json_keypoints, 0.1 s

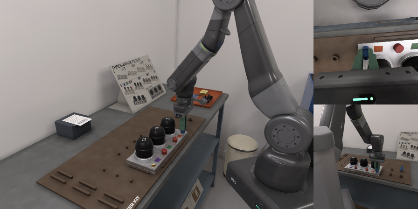R 232 -380 62, 0 0 -100, 72 69 0, 12. Base. Camera 615 435 543, -28 -88 -38, -95 30 0
{"arm": {"points": [231.6, -380.4, 182.4, 220.1, -390.8, 62.3, 243.0, -369.0, 62.4]}, "base": [0.0, 0.0, 0.000]}

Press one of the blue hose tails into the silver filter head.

{"arm": {"points": [231.7, -380.1, 175.9, 224.3, -386.7, 55.9, 239.1, -372.6, 56.0]}, "base": [0.1, 0.0, 0.000]}
